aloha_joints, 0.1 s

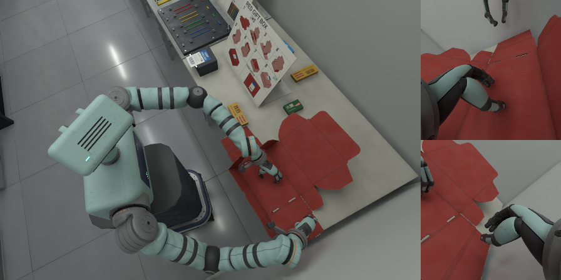R joints 37 32 18 93 73 -99 17, 592 -362 948, 19 11 -98, 95 24 21, 15, tips 12 26 105, 18 53 106, 4 53 105. L joints 85 14 -78 66 72 -42 55, 553 -163 869, -5 -26 -97, -78 62 -12, 46, tips 13 -9 105, 18 -67 105, 3 -68 106. Torso joints 229. Base. Camera 350 -337 1859, 1 40 -92, 95 -29 -11
[1.477, 0.253, -1.365, 1.148, 1.257, -0.738, 0.961, 0.57, 0.013, -0.009, 0.105, 0.018, -0.067, 0.105, 0.003, -0.068, 0.106, 0.649, 0.564, 0.306, 1.623, 1.279, -1.724, 0.301, 0.18, 0.012, 0.026, 0.105, 0.018, 0.053, 0.106, 0.004, 0.053, 0.105, 0.229, 0.000, 0.000, 0.000]

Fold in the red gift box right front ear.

[1.458, 0.241, -1.370, 1.126, 1.214, -0.701, 0.953, 0.39, 0.008, -0.022, 0.104, 0.018, -0.068, 0.105, 0.003, -0.068, 0.105, 0.557, 0.589, 0.330, 1.756, 1.380, -1.783, 0.345, 0.43, 0.012, 0.014, 0.105, 0.018, 0.065, 0.106, 0.004, 0.065, 0.105, 0.228, 0.000, 0.000, 0.000]
